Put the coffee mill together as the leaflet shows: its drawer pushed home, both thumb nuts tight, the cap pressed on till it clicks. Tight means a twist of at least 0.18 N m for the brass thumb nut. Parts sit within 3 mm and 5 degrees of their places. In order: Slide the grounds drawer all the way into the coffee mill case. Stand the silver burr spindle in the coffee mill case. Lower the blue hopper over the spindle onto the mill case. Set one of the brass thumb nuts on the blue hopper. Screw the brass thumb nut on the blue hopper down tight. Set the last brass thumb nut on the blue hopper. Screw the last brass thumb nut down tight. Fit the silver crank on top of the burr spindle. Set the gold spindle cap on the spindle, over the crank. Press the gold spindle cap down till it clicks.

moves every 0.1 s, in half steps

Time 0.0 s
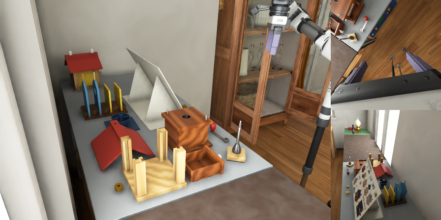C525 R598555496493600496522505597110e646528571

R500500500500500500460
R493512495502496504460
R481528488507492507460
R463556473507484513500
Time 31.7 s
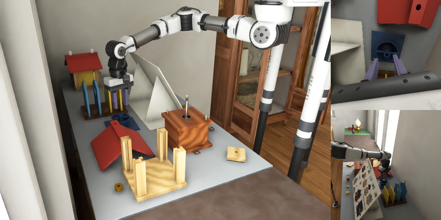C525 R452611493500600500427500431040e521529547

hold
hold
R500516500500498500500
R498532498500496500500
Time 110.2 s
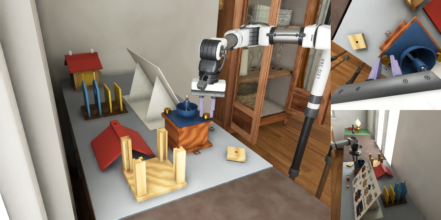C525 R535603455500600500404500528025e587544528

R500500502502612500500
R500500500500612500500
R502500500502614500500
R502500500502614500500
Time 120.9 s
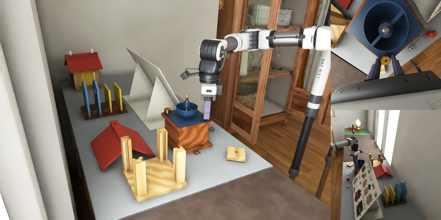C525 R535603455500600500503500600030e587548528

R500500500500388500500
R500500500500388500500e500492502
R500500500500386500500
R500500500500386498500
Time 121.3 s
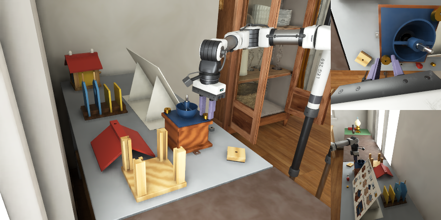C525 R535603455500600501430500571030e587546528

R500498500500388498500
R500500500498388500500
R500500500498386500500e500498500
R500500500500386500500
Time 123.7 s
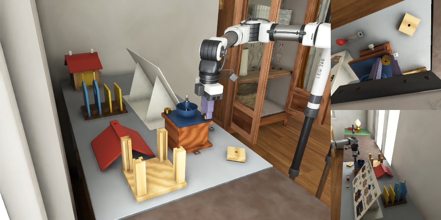C525 R535603455500600500533500406025e587539528

R500500500500586500500
R500500500500608500500
R500500500500612500500
R500500500500614500500
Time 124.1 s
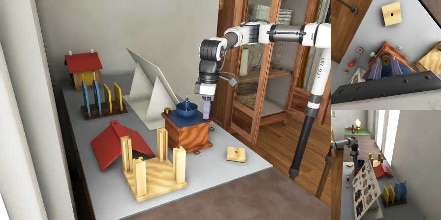C525 R535603455500600500466500406025e587541528

R500500500500614500500e502510502
R500500500500612500500
R500500500500612500500
R500500500500614500500
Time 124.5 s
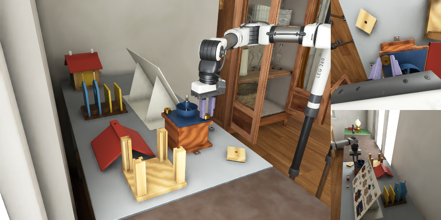C525 R535603455501600500409500459025e587543528

R500500500500614500500e502512502
R500500502502614500500
R500500502502612500500
R500500500502612500500
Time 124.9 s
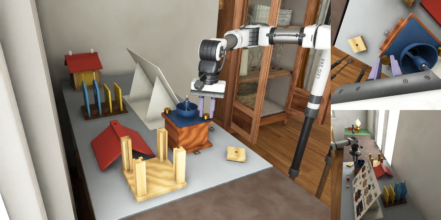C525 R535603455501600500407501538025e587544528

R500500500500614502500e502514500
R502500500500614502500
R502500500500612500500
R502500500502612500500
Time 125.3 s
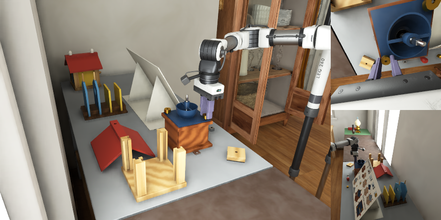C525 R534603455500600500463500593025e587547528

R502500500502614500500
R502500500500614500500e500518496
R502500500500612500500
R502500500500612500500
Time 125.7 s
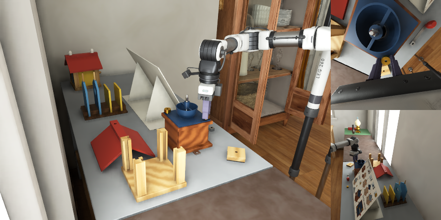C525 R534603455500600500541500591025e587549528

R502500500500614500500
R502500498500614500500
R502500498500612500500e502522496
R502500498500612500500
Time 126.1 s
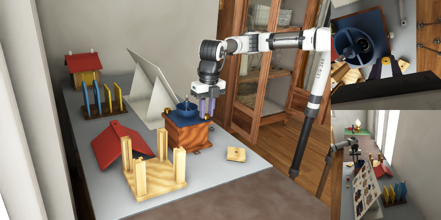C525 R535603455500600501594500533025e588552527

R502500498500606500500
R502500498500568500500
R502500498500528500500
hold
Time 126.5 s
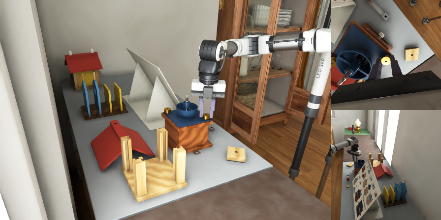C525 R535603455500600501599500483025e588555527

hold
R500500498500498500510
R500500498500498500505
hold
hold
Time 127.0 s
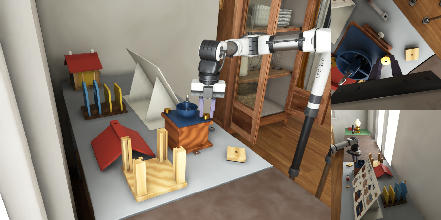C525 R535603455500600501598500483031e588555527

hold
hold
R500500500500492500500
R500500500500456500500
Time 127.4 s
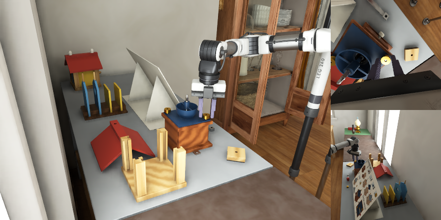C525 R535603455500600501599500488030e588555527

R500500500500416500500
R500500502500394500500
R500500502500390498500
R500500500498390498500
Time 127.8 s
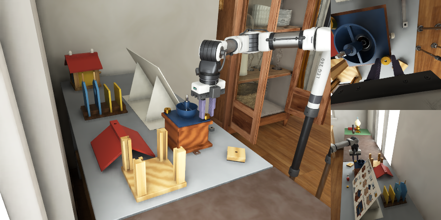C525 R535603455501600501582499558030e587551527

R500500498498390500500e500492502
R500500500500390500500
R500500500500390500500
R500500500500390500500
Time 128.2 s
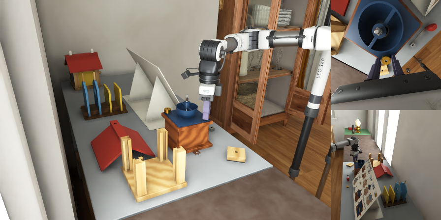C525 R535603455500600500517500599030e587548528

R500500500500390500500
R500498500500390500500
R500498500500390500500e500492502
R500500502500390498500
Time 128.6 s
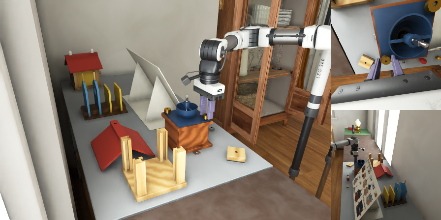C525 R535603455500600501442499582030e587546528

R500500500500390498500
R500500500498390498500
R500500500498390500500
R500500500500390500500e500498500
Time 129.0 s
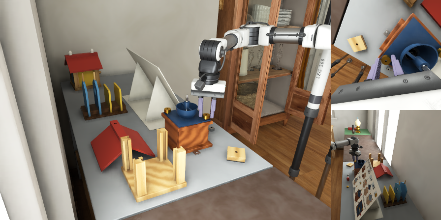C525 R535603455500600500401500517030e587544528

R500500500500390500500
R500500500500390500500
R500500500500390500500
R500500500500390500500
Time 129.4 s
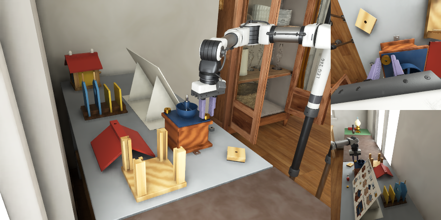C525 R535603455500600500418500442030e587542528

R500500500500390498500
R500500500500390498500
R500500500500396500500e500500500
R500500500500434500500
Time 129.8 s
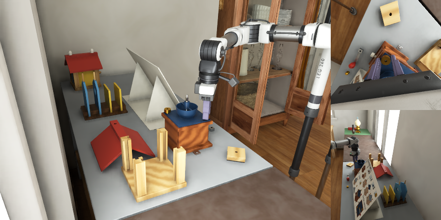C525 R535603455500600500479500402030e587541528

R500500500500474500500
hold
hold
R500500500500500500471
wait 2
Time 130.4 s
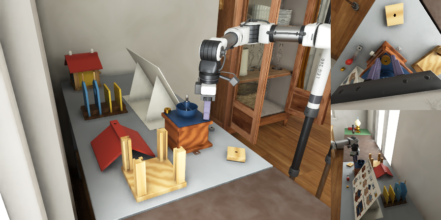C525 R535603455500600500484500401030e587541528

hold
hold
hold
R500500500500508500500
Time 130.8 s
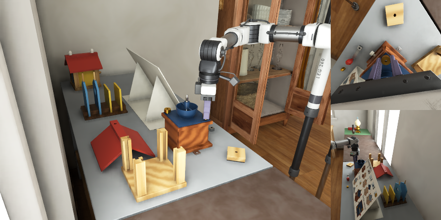C525 R535603455500600501483501401025e587541528

R500500500500546500500
R500500500500588500500
R500500500500612500500
R500500500500616500500e502510502
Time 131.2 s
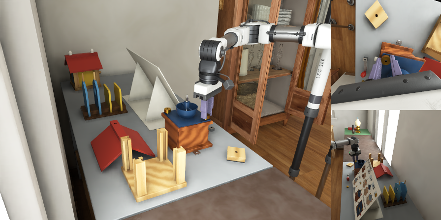C525 R535603455501600500429501429025e587541528

R500500500500616500500
R500500500500616500500
R500500500500616502500
R500500500500616502500e500512498
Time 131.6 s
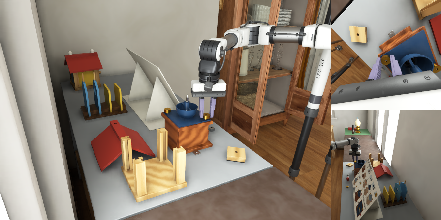C525 R535603455500600500400500504025e587543528

R500500500500616500500
R500500500500616500500
R500500500500616500500
R502500500500616500500e502514500
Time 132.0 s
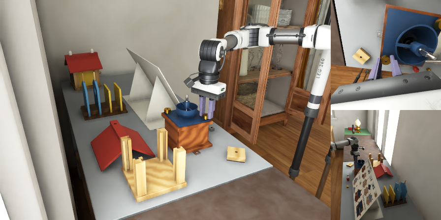C525 R535603455500600500435500576025e587545528

R502500500502616500500
R502500500502616500500
R502500500502616500500
R502500500500612500500e502514500
